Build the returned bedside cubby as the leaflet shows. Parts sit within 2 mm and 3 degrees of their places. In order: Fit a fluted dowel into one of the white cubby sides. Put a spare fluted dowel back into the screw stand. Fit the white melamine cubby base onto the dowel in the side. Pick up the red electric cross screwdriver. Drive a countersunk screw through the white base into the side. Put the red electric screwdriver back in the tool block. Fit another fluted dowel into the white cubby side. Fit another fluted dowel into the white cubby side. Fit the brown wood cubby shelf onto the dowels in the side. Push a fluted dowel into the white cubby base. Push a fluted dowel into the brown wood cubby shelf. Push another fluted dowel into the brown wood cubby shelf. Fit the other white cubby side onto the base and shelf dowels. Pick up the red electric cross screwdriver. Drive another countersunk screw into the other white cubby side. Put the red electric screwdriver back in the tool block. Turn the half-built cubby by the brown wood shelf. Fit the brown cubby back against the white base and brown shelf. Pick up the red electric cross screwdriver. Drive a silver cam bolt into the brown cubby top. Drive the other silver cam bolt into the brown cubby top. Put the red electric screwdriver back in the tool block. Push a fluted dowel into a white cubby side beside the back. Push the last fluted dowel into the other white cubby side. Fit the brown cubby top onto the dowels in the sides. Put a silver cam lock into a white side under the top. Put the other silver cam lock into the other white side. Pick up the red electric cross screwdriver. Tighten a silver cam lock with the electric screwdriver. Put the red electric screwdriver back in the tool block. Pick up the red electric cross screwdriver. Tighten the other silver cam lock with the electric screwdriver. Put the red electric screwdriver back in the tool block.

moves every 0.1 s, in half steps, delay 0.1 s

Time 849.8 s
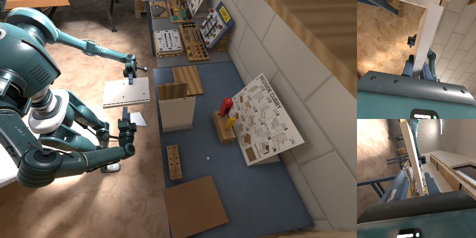C558 R438668367485500599499400500042e408613276 L437670407515499401499400501016e358667485

B500464500
B500466501
B500468501
B500469500
B500471500
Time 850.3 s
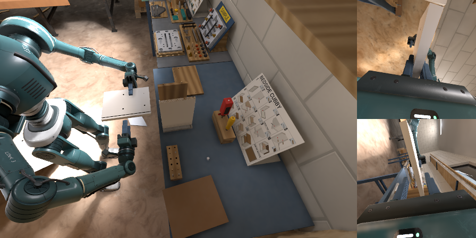C558 R441668348484500599499400500042e411613258 L440670389515499401499400501016e361667467

B501474500
B501477500
B500479500
B500482501
B500485501
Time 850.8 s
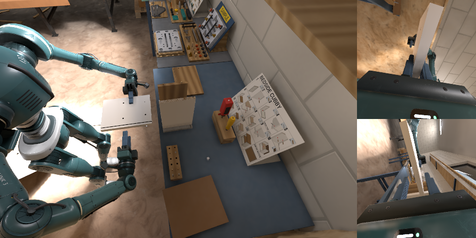C558 R443668335484500599499400500042e413613246 L442670375515499401499400501016e363667455

B500488500
B500491500
B500494500
hold
hold
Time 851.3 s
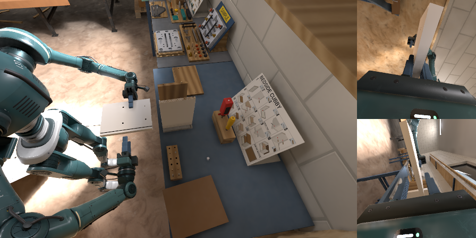C558 R444668330484500599499400500042e414613242 L443670371515499401499400501016e364667451

hold
hold
hold
L500500500500500500500
Le493520477
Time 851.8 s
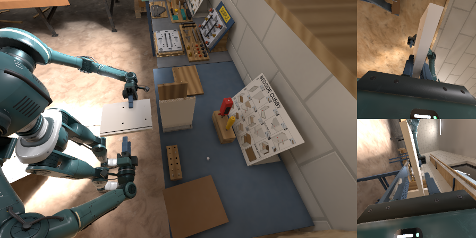C558 R444668331484500599499400500042e414613242 L443670371515499401499400501016e364667451

L499498498e486538454
Le484542444
L499496498e487538441
Le489536435
Le494534431
